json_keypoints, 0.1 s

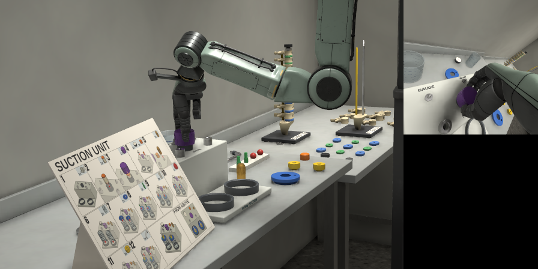R 490 -55 187, -1 0 -100, 44 -90 0, 45, tips 20 24 149, 31 89 150, 8 88 150, -13 52 67. Base. Camera -186 1564 568, 35 -91 -22, -93 -35 -4
{"arm": {"points": [491.4, -54.7, 307.0, 476.0, -25.5, 187.1, 505.0, -84.0, 186.9], "thumb": [19.9, 24.0, 148.8], "index": [31.2, 88.7, 150.2], "middle": [8.4, 88.1, 150.0], "ring": [-13.5, 51.8, 67.1]}, "base": [0.0, 0.0, 0.000]}

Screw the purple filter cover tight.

{"arm": {"points": [492.6, -54.8, 307.0, 486.0, -29.3, 187.2, 495.6, -78.9, 186.8], "thumb": [22.5, 44.2, 144.8], "index": [29.4, 77.1, 148.1], "middle": [8.2, 80.1, 148.0], "ring": [-13.4, 51.2, 67.5]}}
